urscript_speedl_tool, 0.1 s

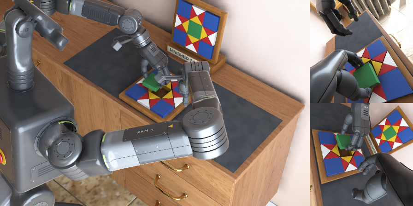R 89 1178 1169, 0 100 1, -6 -1 100, 43, tips 15 18 124, 24 76 125, 6 76 125, -10 40 66, -22 39 59. L -9 1227 1298, 0 100 0, -81 0 59, 54, tips 15 -12 125, 24 -81 125, 6 -81 125, -10 -42 57, -21 -41 52. Camera 1292, 0 72 69, 100 0 0

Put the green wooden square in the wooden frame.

speedl(in_tool([-0.197, -0.154, -0.002, -0.02, 0.02, 0.40]), a=5) # right
rq_move(141) # right
set_thumb([0.000, 0.000, 0.000]) # right
set_index([0.000, 0.000, 0.000]) # right
set_middle([0.000, 0.000, 0.000]) # right
set_ring([0.000, 0.000, 0.000]) # right
set_little([0.000, 0.000, 0.000]) # right
speedl(in_tool([0.004, -0.070, 0.026, 0.00, 0.01, 0.16]), a=5) # left
rq_move(152) # left
set_thumb([0.000, 0.000, 0.000]) # left
set_index([0.000, 0.000, 0.000]) # left
set_middle([0.000, 0.000, 0.000]) # left
set_ring([0.000, 0.000, 0.000]) # left
set_little([0.000, 0.000, 0.000]) # left
